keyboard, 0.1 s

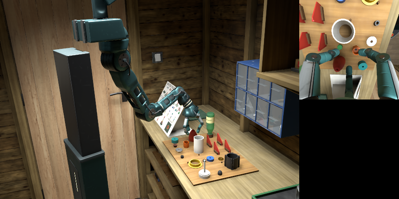R 209 712 1480, 2 100 -7, -98 3 21, 56, tips 0 -37 152, 31 18 152, -31 18 152. Base. Camera 1627, -2 32 95, 100 5 0

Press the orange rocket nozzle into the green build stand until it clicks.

> a8 f9 i1 z2
